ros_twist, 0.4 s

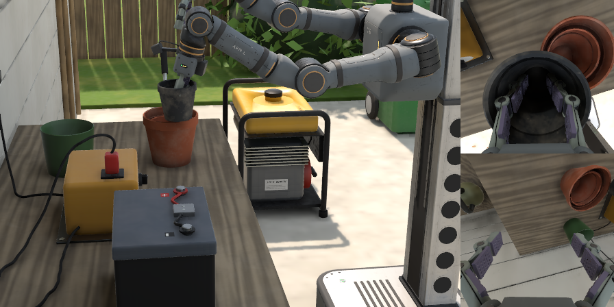R 682 -94 324, 26 15 -95, 17 97 20, 106. L 715 210 185, 26 -9 -96, -32 -95 0, 43. Camera 818 2114 757, -12 -93 -35, -99 13 0

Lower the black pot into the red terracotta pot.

right_twist: {linear: {x: 0.000, y: -0.002, z: 0.000}, angular: {x: 0.00, y: 0.00, z: 0.00}}
right_gripper: {position: 0.106}
left_twist: {linear: {x: 0.019, y: -0.121, z: 0.000}, angular: {x: 0.01, y: 0.01, z: -0.12}}
left_gripper: {position: 0.048}
